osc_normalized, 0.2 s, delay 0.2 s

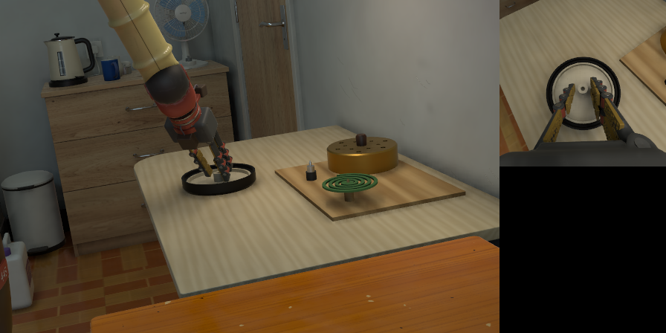R 539 495 40, 27 55 -79, 90 -44 0, 34. Camera 505 -918 417, 7 96 -26, 99 -11 -11

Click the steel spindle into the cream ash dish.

[0.004, -0.001, 0.086, 0.000, 0.000, 0.000, 0.53]
